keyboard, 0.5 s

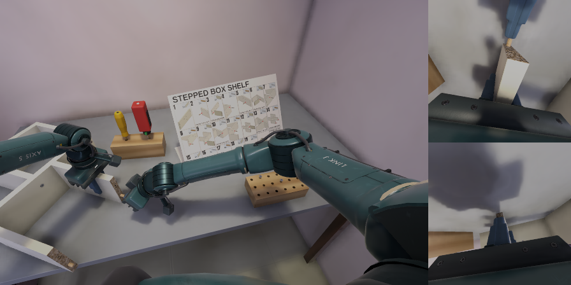R -265 542 349, -69 70 19, -30 -4 -95, 0. L -356 524 375, -6 100 3, -28 1 -96, 19. Base. Head -22 42. Camera 579, 0 67 74, 100 0 0

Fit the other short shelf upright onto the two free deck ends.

R> d3 s1 z23 L> a3 w1 j1 z20
